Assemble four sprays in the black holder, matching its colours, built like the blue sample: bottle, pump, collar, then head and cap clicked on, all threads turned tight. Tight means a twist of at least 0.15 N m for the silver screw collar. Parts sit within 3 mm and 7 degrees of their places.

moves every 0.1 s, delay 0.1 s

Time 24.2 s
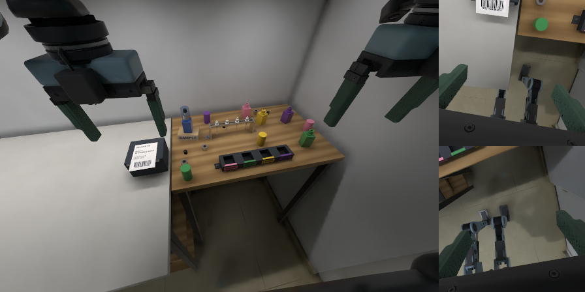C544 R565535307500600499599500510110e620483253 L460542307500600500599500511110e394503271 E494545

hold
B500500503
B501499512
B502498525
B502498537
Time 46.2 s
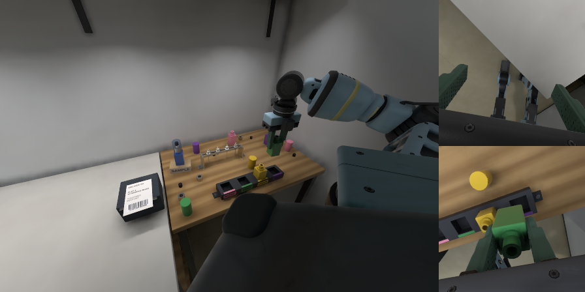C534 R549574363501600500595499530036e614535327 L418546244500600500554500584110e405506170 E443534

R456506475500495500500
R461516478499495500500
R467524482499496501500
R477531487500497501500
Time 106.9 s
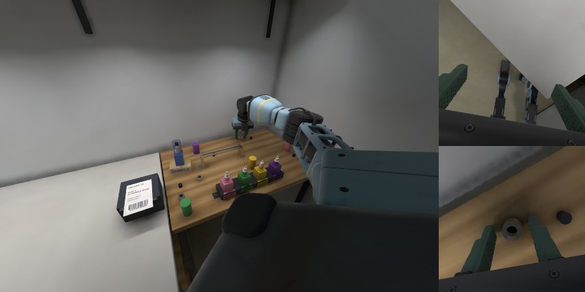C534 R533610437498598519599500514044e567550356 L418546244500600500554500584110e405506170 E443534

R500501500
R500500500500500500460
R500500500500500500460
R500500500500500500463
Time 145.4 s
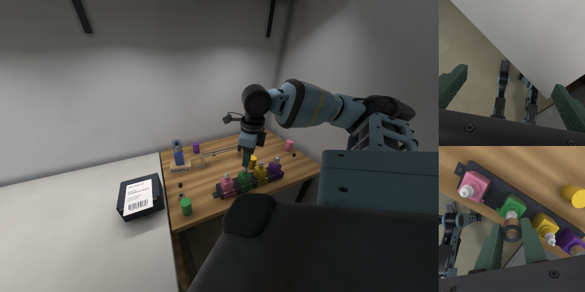C534 R525582349500600501537500593024e602535339 L418546244500600500554500584110e405506170 E443534

R500513500
R500514500
R500513500
R500511500
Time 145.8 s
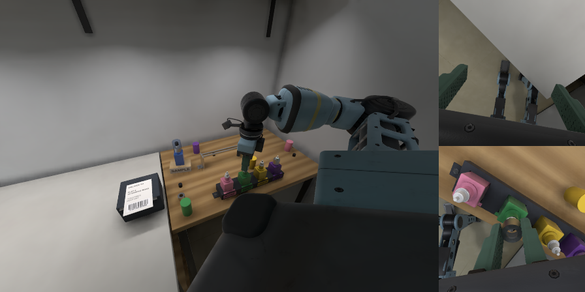C534 R525587349500600501537500593024e602535339 L418546244500600500554500584110e405506170 E443534

R500508500
R500506500
R500504500
hold
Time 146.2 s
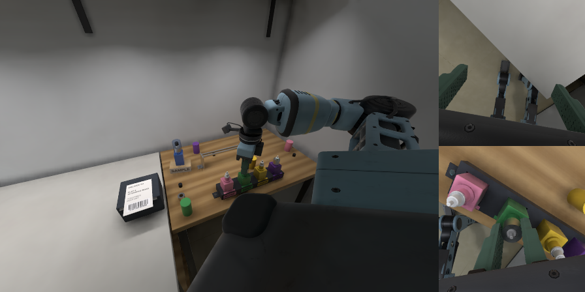C534 R525590349500600501537500593024e602535339 L418546244500600500554500584110e405506170 E443534

hold
R500501500499520500500
R500501500499540500500
R500501500500547500500
R500501500500548500500e499503501
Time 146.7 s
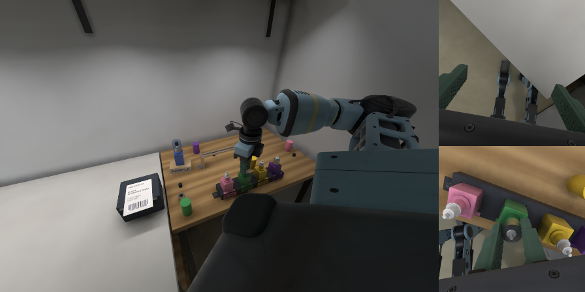C534 R525590350500600500569500573024e602534339 L418546244500600500554500584110e405506170 E443534

R500501500499549500500
R500501500499549501500
R500501500500548501500
R500501499500549500500
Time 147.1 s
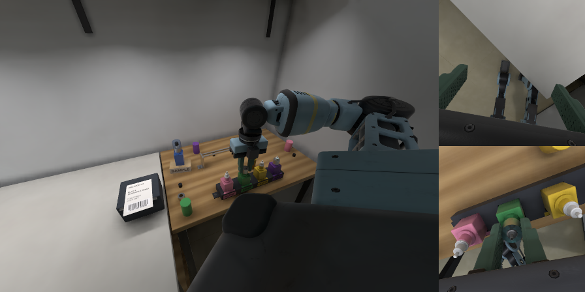C534 R525590350500600500600500509024e602534339 L418546244500600500554500584110e405506170 E443534

R499501500499549500500
R499501500499548501500e500502500
R499501500500548501500
R499501500500548501500
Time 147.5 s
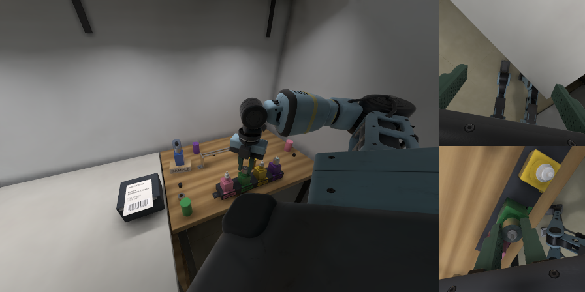C534 R525590350500600500580500440024e602534339 L418546244500600500554500584110e405506170 E443534

R499501500500548501500
R499501500500545501500
R499501500500529500500
hold
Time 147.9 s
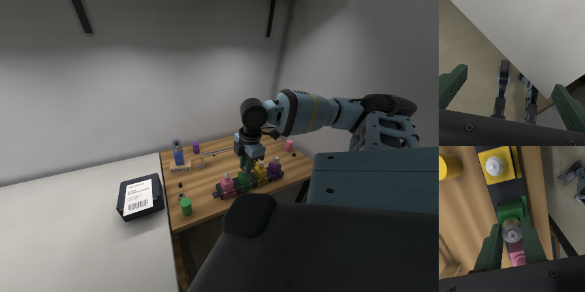C534 R526590350500600500526500404024e602533339 L418546244500600500554500584110e405506170 E443534

hold
hold
R499501500500500501510
hold
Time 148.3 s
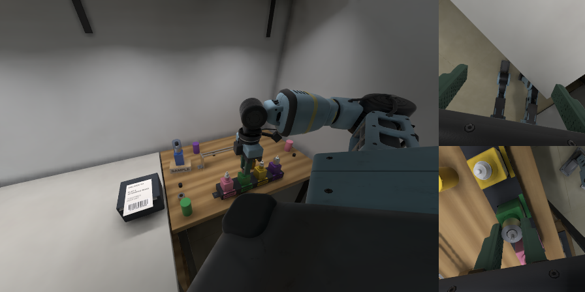C534 R525590350500600500522500402026e602533339 L418546244500600500554500584110e405506170 E443534

hold
hold
R501500500500487500500
R500500500500465500500e501503500
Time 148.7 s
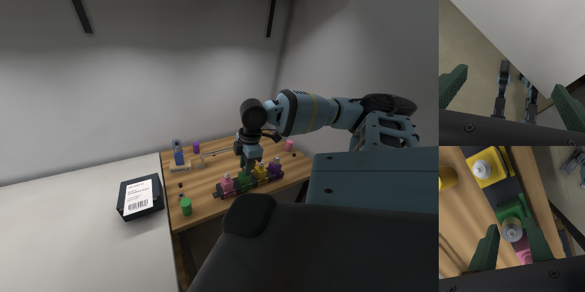C534 R525591349500600500529500404034e602533339 L418546244500600500554500584110e405506170 E443534

R500500500500450500500
R500500501500446500500
R500500500500445500500
R500500500501446500500e501503500
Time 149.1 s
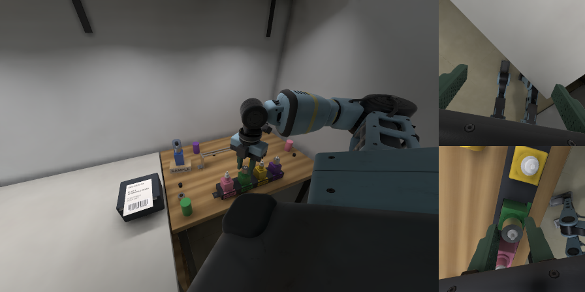C534 R525591350500600500588500452034e602534339 L418545244500600500554500584110e405506170 E443534

R500500500501445500500
R500500500500445499500
R500500500500445499500
R500500500500445500500
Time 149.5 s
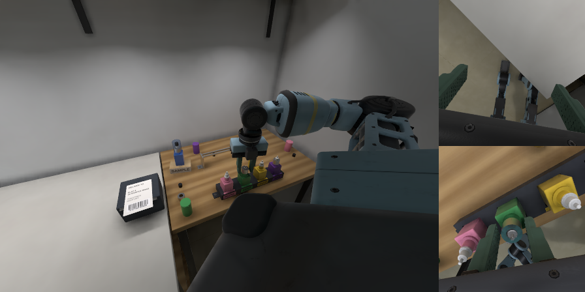C534 R525591350500600500595500532034e602534339 L418546244500600500554500584110e405506170 E443534

R500500500500445500500
R500499500501445500500e500503500
R500499500501445500500
R500500500500445500500
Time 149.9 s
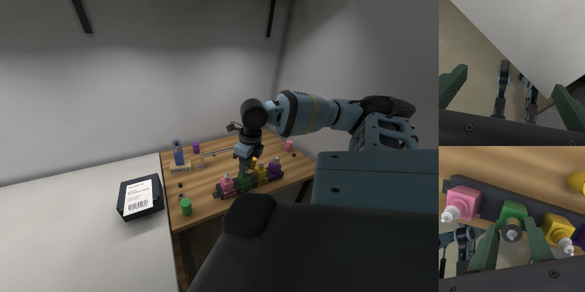C534 R525590350500600500541500591034e602535339 L418546244500600500554500584110e405506170 E443534

R500500500500445499500
R500500500501446499500
R500500500500445500500e501503500
R500500500500445500500
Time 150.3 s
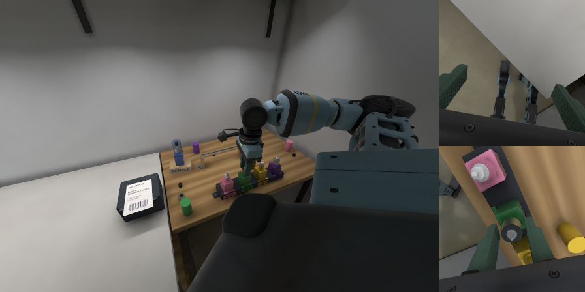C534 R525591350500600500462500592034e602535339 L418546244500600500554500584110e405506170 E443534

R500500500500445500500
R500500500501445499500
R500500500501445500500
R500500500500445500500e500502500
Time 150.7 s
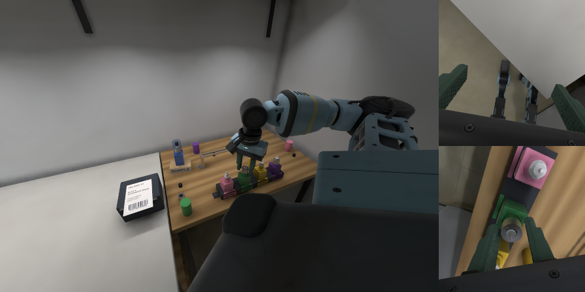C534 R525591350500600500406500534034e602535339 L418546244500600500554500584110e405506170 E443534

R500500500500445500500
R500500500500445500500
R500500500501445500500
R500500500501445500500e500502500
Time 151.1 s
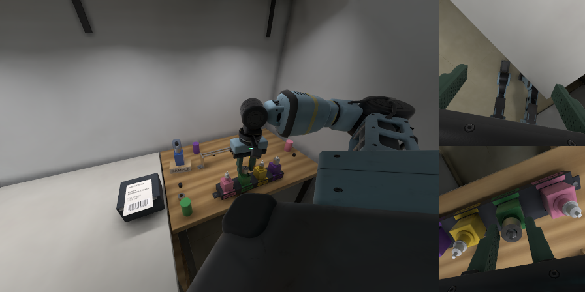C534 R525590350500600500411500454034e602535339 L418546244500600500554500584110e405506170 E443534

R500500500500445499500
R500500500500445499500
R500500500500457500500
R500499500500479500500
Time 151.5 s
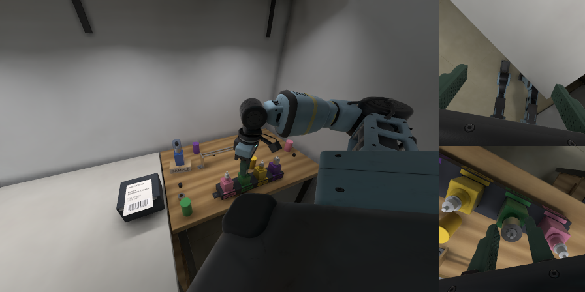C534 R525591349500600500467500406034e602535339 L418546244500600500554500584110e405506170 E443534

R500500500500495500500
hold
R500500500500501500466
hold
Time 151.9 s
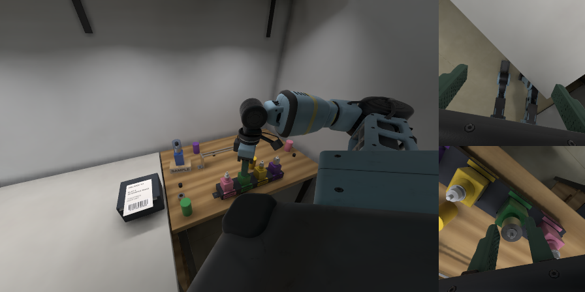C534 R525590350500600500471500404031e602535339 L418546244500600500554500584110e405506170 E443534

hold
hold
R500500500500512500500
R500500500500534500500e501502500
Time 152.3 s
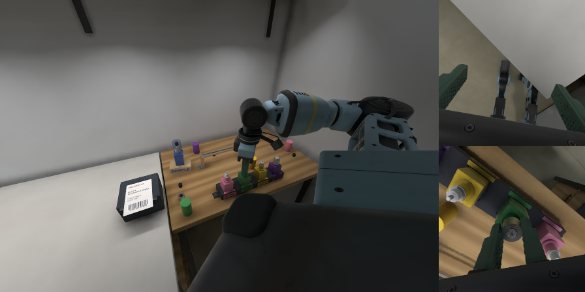C534 R525590349500600500464500407024e602535339 L418546244500600500554500584110e405506170 E443534

R500500500500549501500
R500500500500554501500
R499500500500555500500
R499500500500555500500e500502501
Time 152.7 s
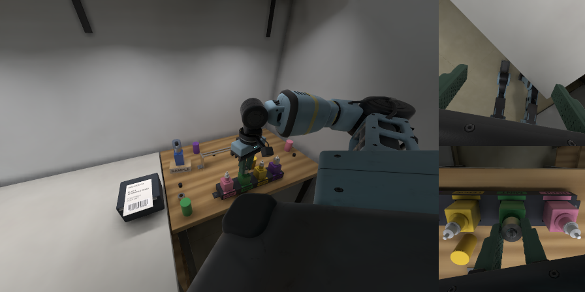C534 R525590350500600500409500459024e602535339 L418546244500600500554500584110e405506170 E443534

R500500500500554501500
R500500500500555501500
R500500500499555501500
R499500500499555501500
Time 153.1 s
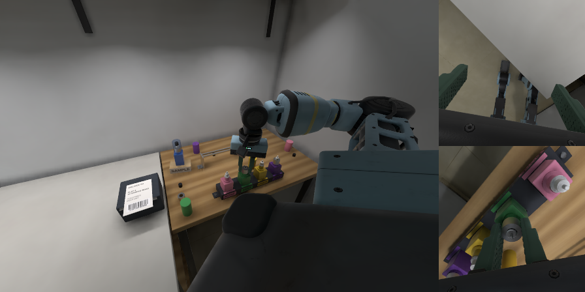C534 R525590350500600500408500538024e602535339 L418546244500600500554500584110e405506170 E443534

R499500500500555500500e500502501
R499500500500555500500
R500500500500555501500
R500500500500555501500
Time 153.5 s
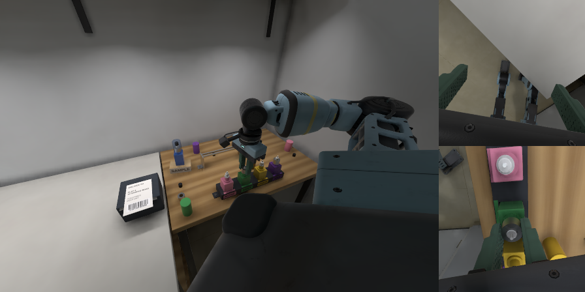C534 R525591350500600500465500594024e602535339 L418546244500600500554500584110e405506170 E443534

R500500500500555501500
R499500500500555500500e500501501
R499500500500555500500
R499500500500555501500
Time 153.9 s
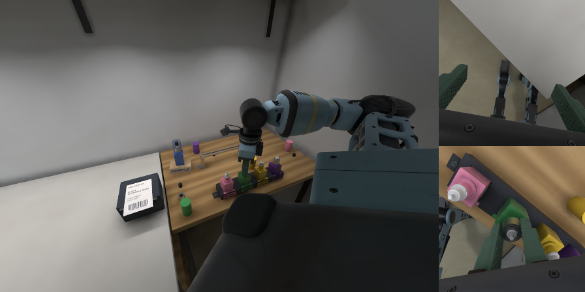C534 R525591349501600500545499589024e602535339 L418546244500600500554500584110e405506170 E443534

R500500500500555501500e502500499
R500500500500555501500
R500500500500555501500
R500501500500556501500
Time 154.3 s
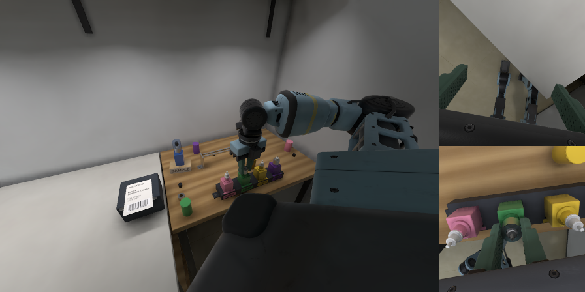C534 R525591349500600500596500528024e602534339 L418546244500600500554500584110e405506170 E443534

R500500500500555501500e499503500
R500500500500555501500
R499500501500555501500
R499500500500555500500
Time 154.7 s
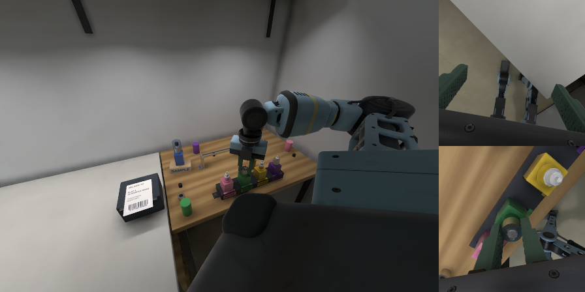C534 R525591349500600500586500448024e602535339 L418546244500600500554500584110e405506170 E443534

R499500500500555500500
R500500500500555501500
R500500500500543501500
R500500500500521501500
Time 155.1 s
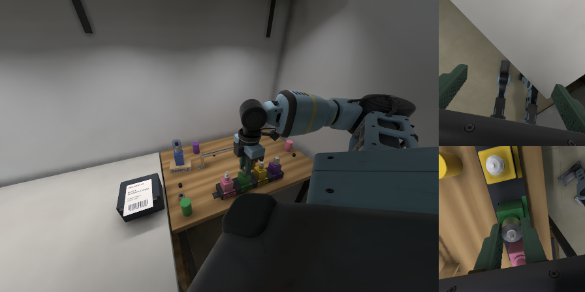C534 R525591349500600500527500404024e602534339 L418546244500600500554500584110e405506170 E443534

hold
hold
R500500500500500500510
hold
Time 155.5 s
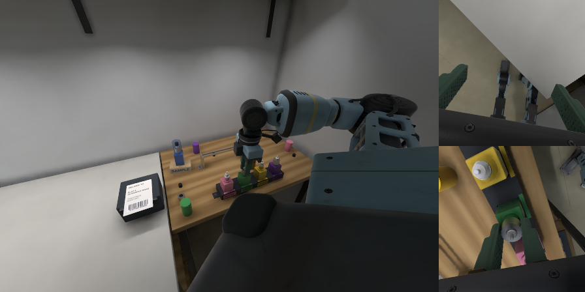C534 R525591349500600500522500402028e602533339 L418546244500600500554500584110e405506170 E443534

hold
hold
R500500500500496500500e501504500
R500500500500477500500
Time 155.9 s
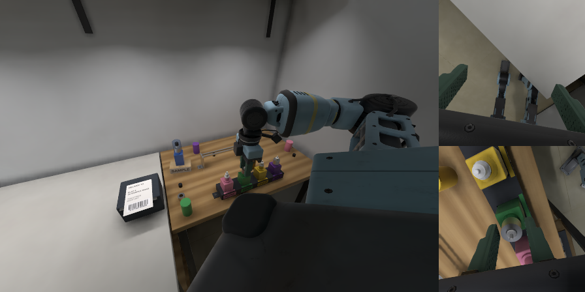C534 R525591349500600500524500403034e602534339 L418546244500600500554500584110e405506170 E443534

R500500500500456500500
R500500500500447500500
R500500500500446500500
R500500500501445500500e498504501
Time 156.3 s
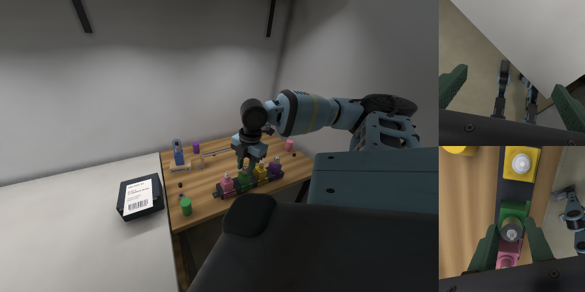C534 R525591349500600500582500443034e602533339 L418545244500600500554500584110e405506170 E443534

R500500500501445500500
R500500500500445500500
R500501500500445499500
R499500500501445499500
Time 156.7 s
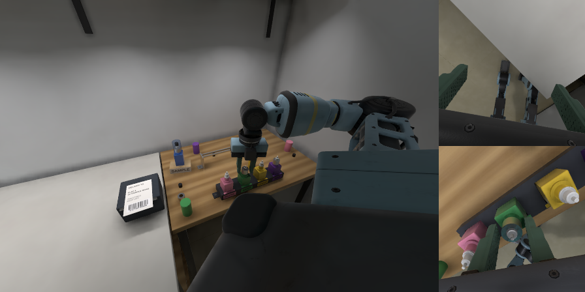C534 R525591350500600500598500522034e602535339 L418546244500600500554500584110e405506170 E443534

R500500500500445500500
R500500500500445500500e499502500
R500500500500445500500
R500500500500445499500
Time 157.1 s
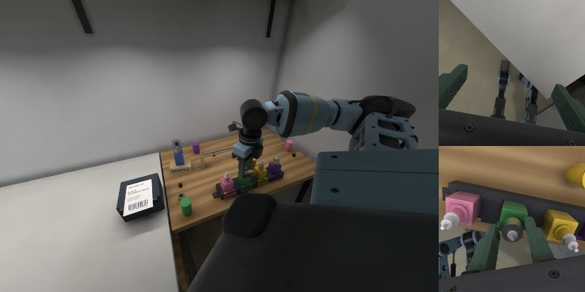C534 R525591349500600500550500586034e602535339 L418546244500600500553500584110e405506170 E443534

R500500500501445500500
R500500500501445500500e500503500
R500500500500445500500
R500500500500445500500
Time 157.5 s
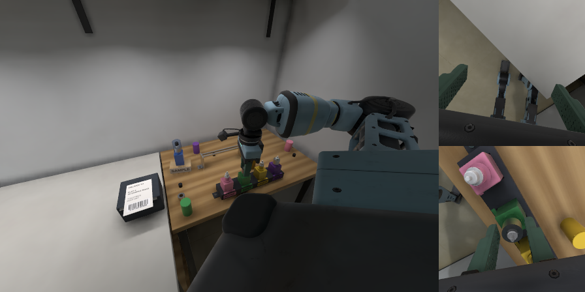C534 R525591350500600500471500596034e602535339 L418546244500600500554500584110e405506170 E443534

R500500500500445499500
R500500500501445499500
R500500500501445500500
R500500500500445500500e500502500
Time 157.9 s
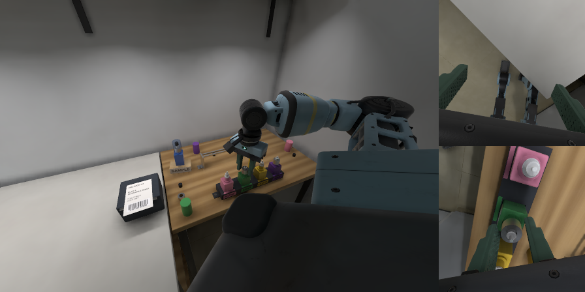C534 R525591350500600500410500544034e602535339 L418546244500600500554500584110e405506170 E443534

R500500500500445500500
R500500500500445500500
R500500500500445500500
R500500500500445500500e501502500
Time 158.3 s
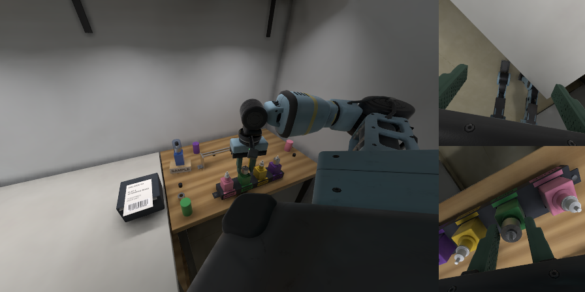C534 R525591349500600500407500464034e602535339 L418546244500600500554500584110e405506170 E443534

R500500500501445500500
R500500500501445500500
R500500500500449500500
R500500500500467500500
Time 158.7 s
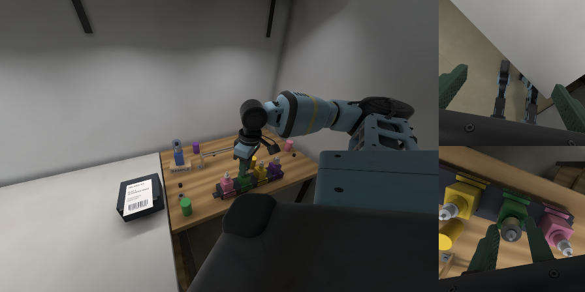C534 R525591349500600500461500408034e602535339 L418546244500600500554500584110e405506170 E443534

hold
hold
R500500500500500500466
hold
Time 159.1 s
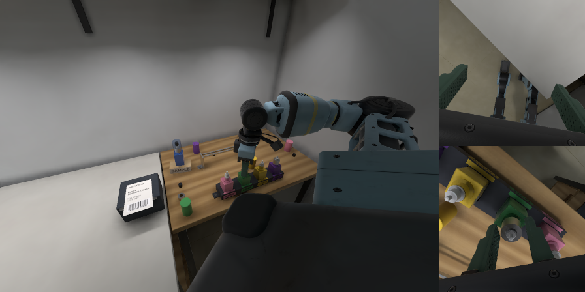C534 R525591350500600500471500404025e602535339 L418546244500600500554500584110e405506170 E443534

hold
hold
R500500500500504500500
R500500500500523500500e499504501
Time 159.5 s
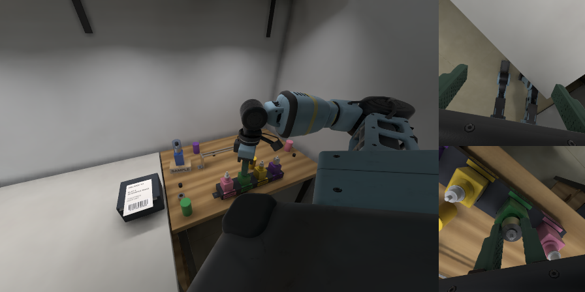C534 R525591350500600500469500405024e602535339 L418546244500600500554500584110e405506170 E443534

R500500500500544500500
R500500500500553500500
R500500500499554500500
R500500500499555500500
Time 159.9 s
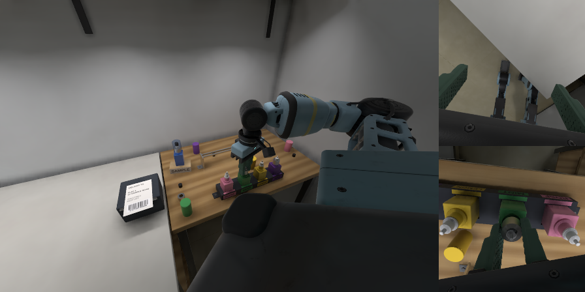C534 R525592350500600500414500449024e602536339 L418546244500600500554500584110e405506170 E443534

R500500499500555500500
R500500499500555501500e501502499
R500500499500555501500
R499500500499555501500
